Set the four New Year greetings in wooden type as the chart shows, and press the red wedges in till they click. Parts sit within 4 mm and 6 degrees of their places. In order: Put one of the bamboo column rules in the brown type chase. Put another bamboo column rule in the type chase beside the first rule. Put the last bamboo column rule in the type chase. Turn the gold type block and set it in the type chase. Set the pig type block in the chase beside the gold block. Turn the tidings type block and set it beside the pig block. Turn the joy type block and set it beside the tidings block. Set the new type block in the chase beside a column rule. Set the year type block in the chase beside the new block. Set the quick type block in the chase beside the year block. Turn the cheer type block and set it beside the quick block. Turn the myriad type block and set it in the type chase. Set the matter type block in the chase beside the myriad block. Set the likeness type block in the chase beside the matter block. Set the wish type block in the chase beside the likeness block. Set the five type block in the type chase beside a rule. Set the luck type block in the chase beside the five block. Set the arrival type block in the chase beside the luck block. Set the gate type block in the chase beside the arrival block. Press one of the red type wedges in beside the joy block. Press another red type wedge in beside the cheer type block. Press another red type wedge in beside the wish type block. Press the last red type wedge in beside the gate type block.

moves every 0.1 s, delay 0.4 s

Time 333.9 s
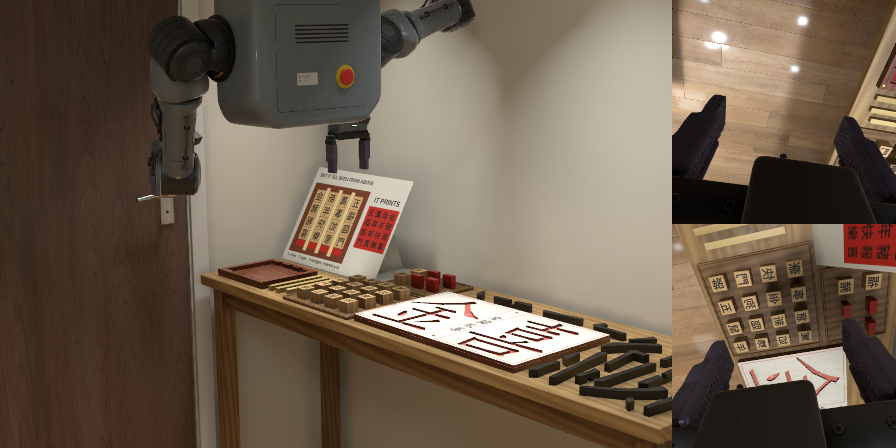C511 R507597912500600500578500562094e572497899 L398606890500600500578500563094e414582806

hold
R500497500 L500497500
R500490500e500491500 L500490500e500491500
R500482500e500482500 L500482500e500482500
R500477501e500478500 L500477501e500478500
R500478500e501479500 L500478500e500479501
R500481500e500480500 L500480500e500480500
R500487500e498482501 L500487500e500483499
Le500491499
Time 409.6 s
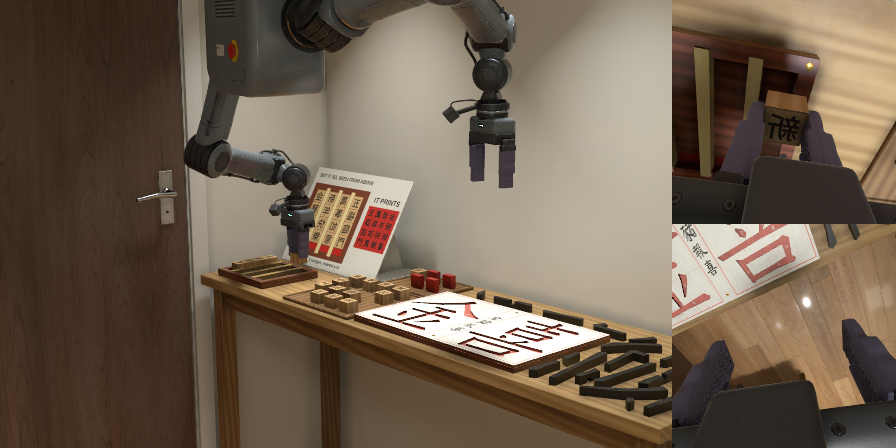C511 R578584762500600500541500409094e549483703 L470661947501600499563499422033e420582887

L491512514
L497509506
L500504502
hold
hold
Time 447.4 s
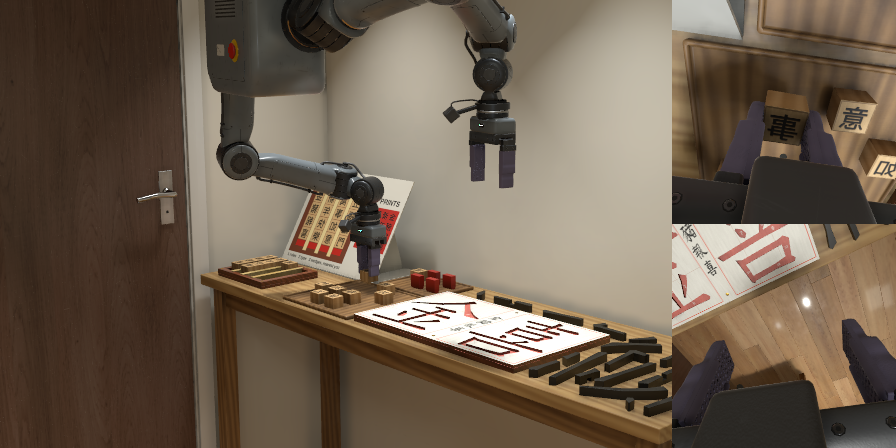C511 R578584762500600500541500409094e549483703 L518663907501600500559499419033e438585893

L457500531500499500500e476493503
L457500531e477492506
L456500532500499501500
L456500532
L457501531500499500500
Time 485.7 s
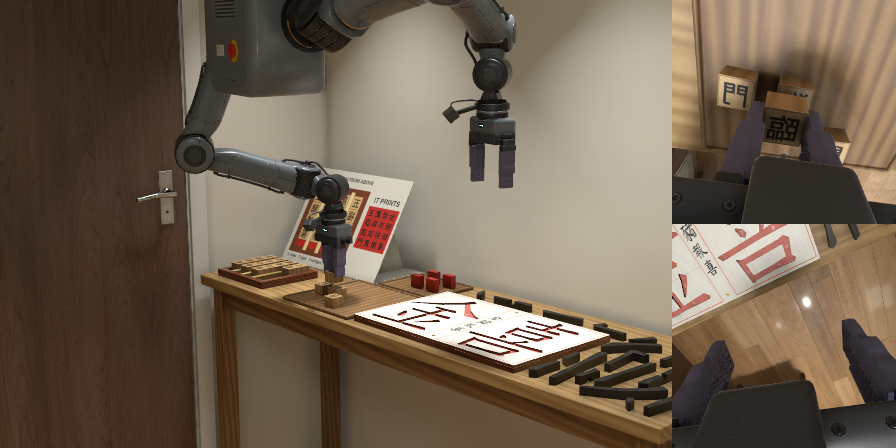C511 R577584762500600500541500409094e549483703 L495660891501600500561499421033e412579884

L467501540e496498498
L466500542
L467500541
L470503538500499500500
L474505533
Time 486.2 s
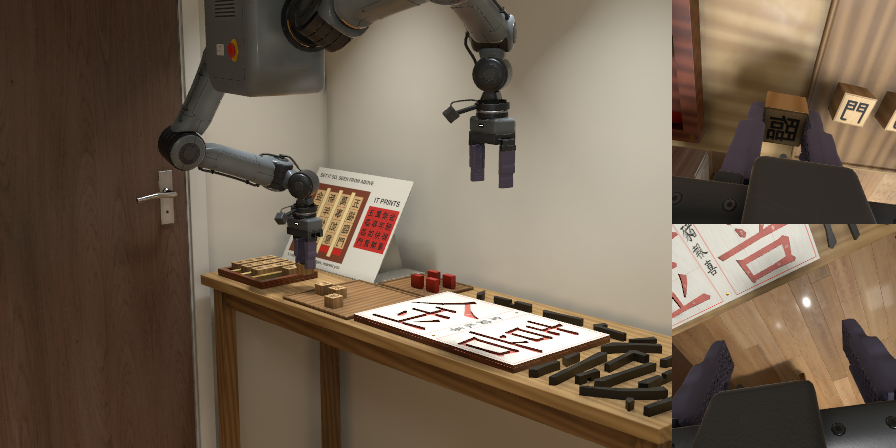C511 R578584762500600500541500409094e549483703 L476660914500600500562500422033e406576878

L484508523
L494511512
L499508505
L500504501
hold
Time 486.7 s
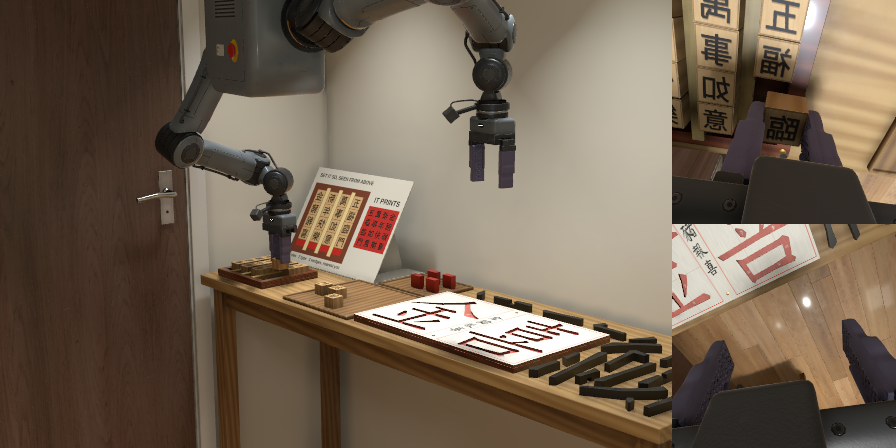C511 R577584762500600500541500409094e549483703 L460662934500600499563499422033e403575883

hold
hold
L501505501
L502509502
L503510502
L502509501501500500510
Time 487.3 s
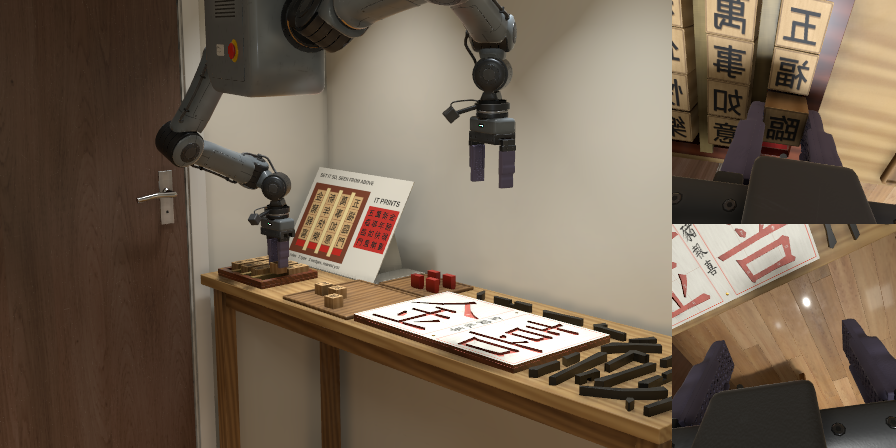C511 R578584762500600500541500409094e549483703 L459665936500600500563500422033e403575886

L501506501501500500506
L501503501500500500500
hold
hold
hold
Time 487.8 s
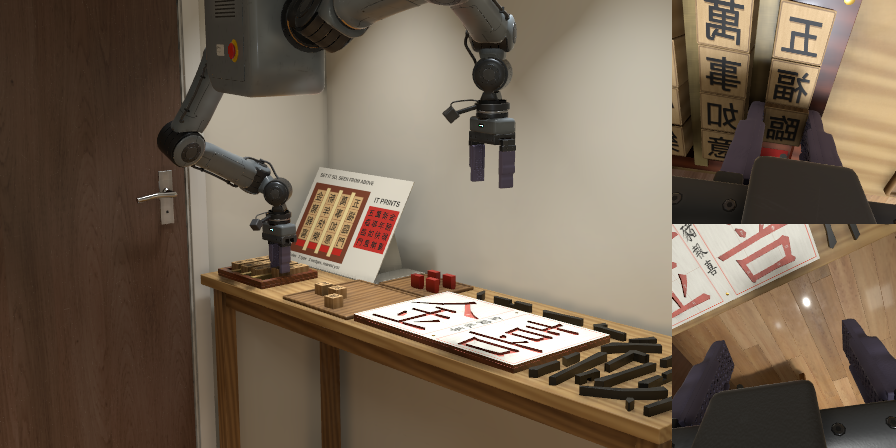C511 R578584762500600500541500409094e549483703 L460669937500600500563500422033e404575888

hold
hold
L500493500
L500484499500500500505
L504474493
L511468486
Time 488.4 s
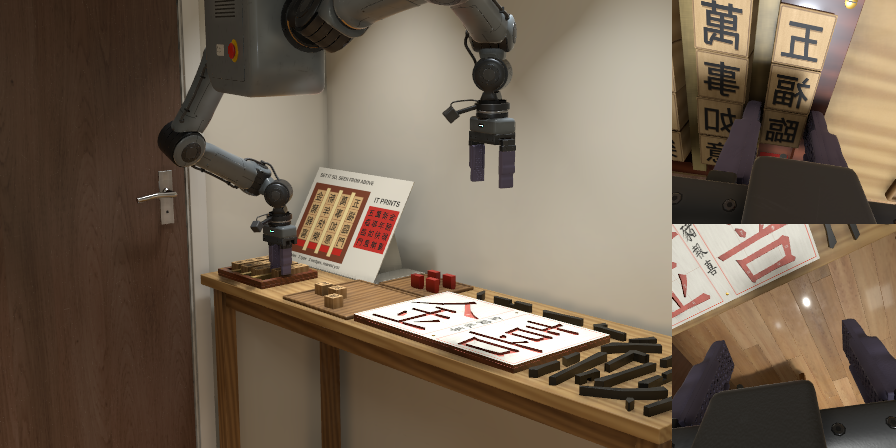C511 R578584762500600500541500409094e549483703 L460670937500600500563500422039e404575888

L521477474500501500500
L529491463500502500500
L532498457499502501500
L533500457500502501500
L534500457500502500500
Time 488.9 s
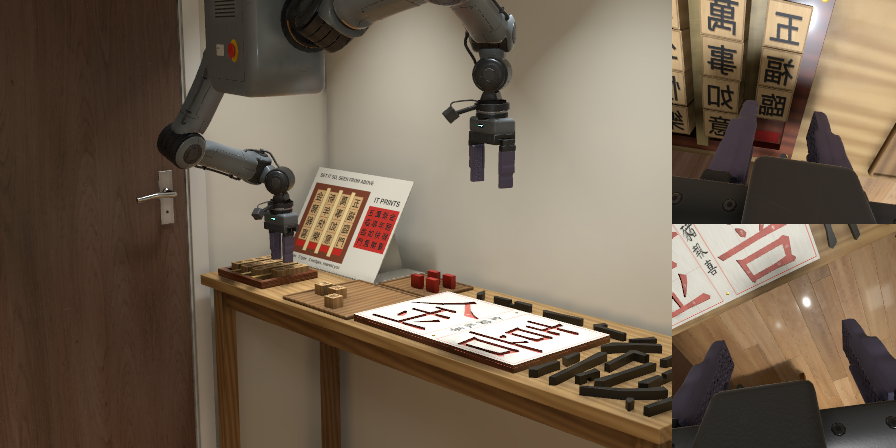C511 R577584762500600500541500409094e549483703 L462659934500600500563500422044e405576883

L531502458
L529507463500501499500
L523512470500502499500
L512515483
L504515494
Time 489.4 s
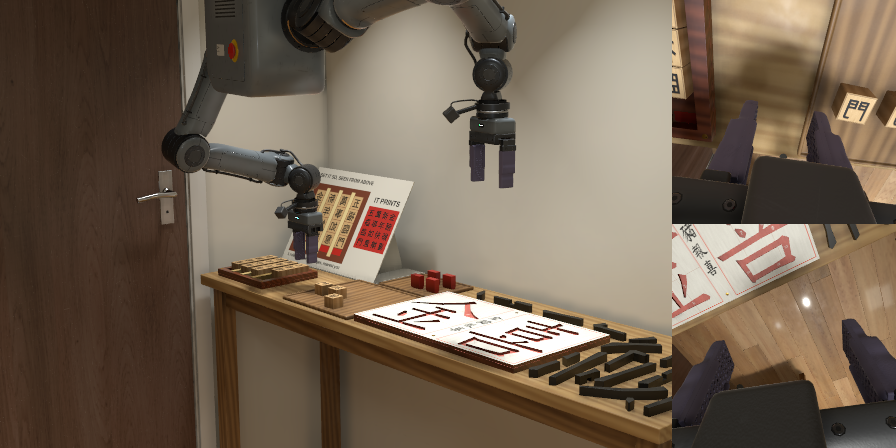C511 R577584762500600500541500409094e549483703 L480657912499600500560501420044e408578876

L500511500
L500505501
L501501500
hold
hold
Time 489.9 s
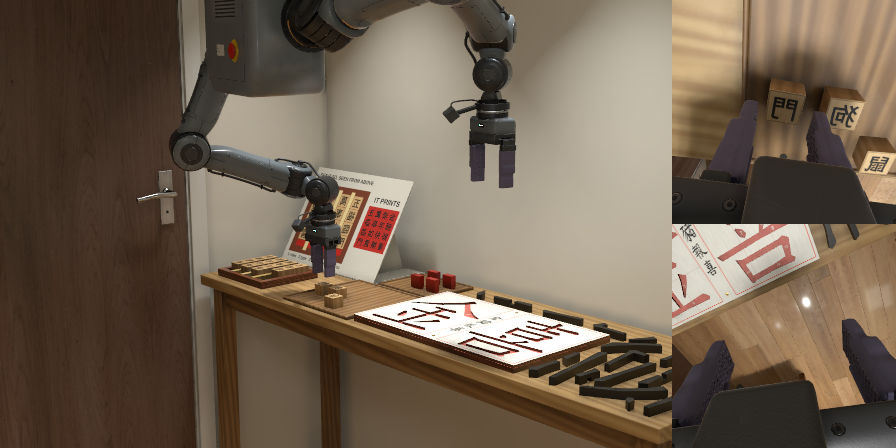C511 R578584762500600500541500409094e549483703 L490663898500600500558500419044e409578887

L500504499
L499509498
L499513499
L500513500500500500460
L500509501500500500460
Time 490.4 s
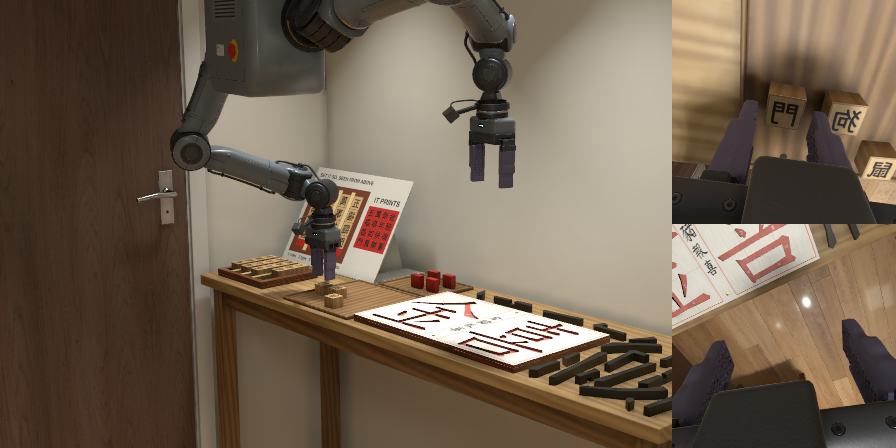C511 R578584762500600500541500409094e549483703 L490665898500600500558500419044e409578888

L500505500500500500460
hold
hold
hold
hold
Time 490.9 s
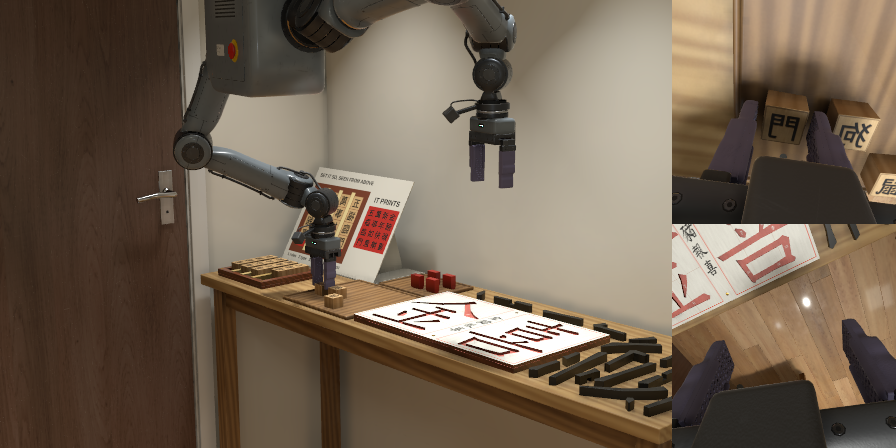C511 R578584762500600500541500409094e549483703 L490671898500600500558500419044e410578891

L500500500500500500461
hold
hold
L500493500
L499485501e496499494
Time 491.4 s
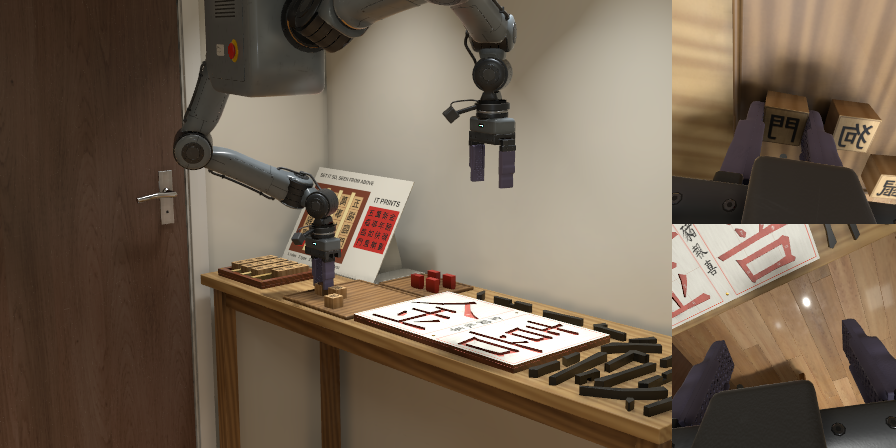C511 R578584762500600500541500409094e549483703 L490671898500600500558500419033e410578892

L492479507e491498487
L483476515500499500500e487496479
L471483523e484493482
L463493530500498501500e483490491
L460499534
L461500534500498500500
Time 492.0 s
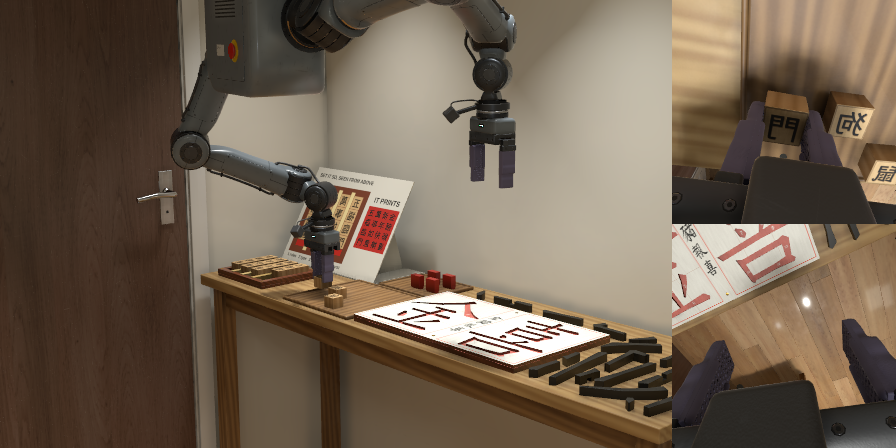C511 R578584762500600500541500409094e549483703 L489665899500600500558500419033e408577888

L461500533500498500500
L461501532500498500500
L466503530
L472505526
L483509517
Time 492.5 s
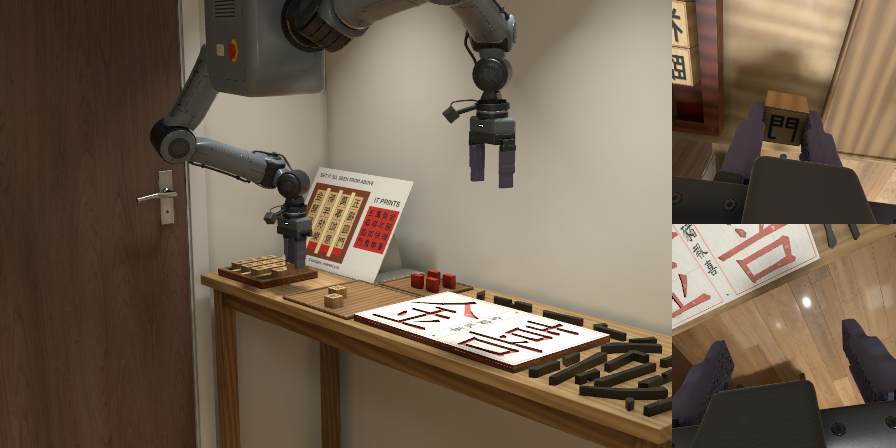C511 R578584762500600500541500409094e549483703 L469660915500600500561500421033e399572884

L493511509
L499508503
L501503501
L500501501
hold
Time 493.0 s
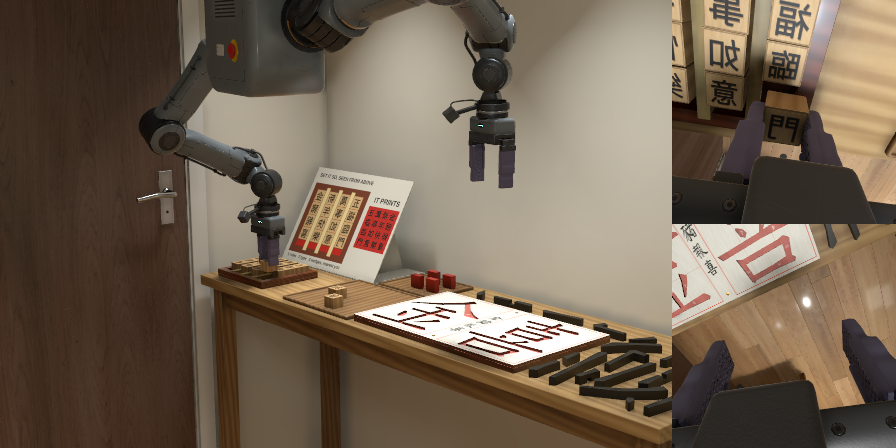C511 R577584762500600500541500409094e549483703 L452663930500600500562500422033e392567888

hold
L501505500500499500500
L502510501
L502510501
L501509501500500500510
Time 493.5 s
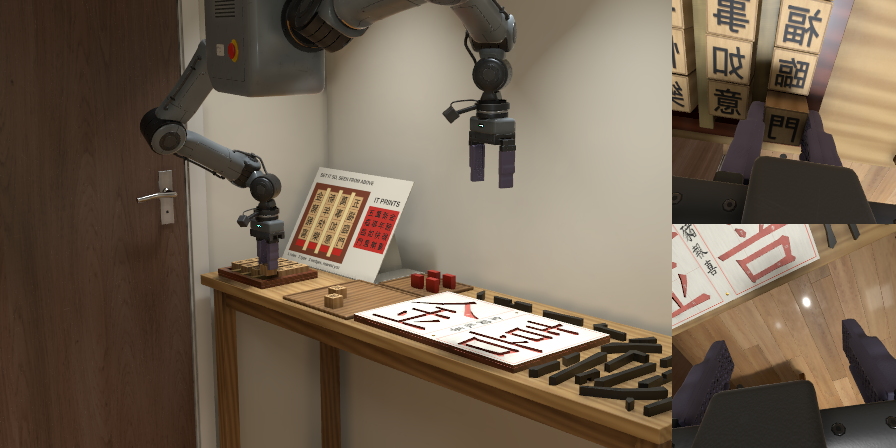C511 R578584762500600500541500409094e549483703 L452665931500600500562500422033e393567889

L502506501500500500506
L502503501
hold
hold
hold
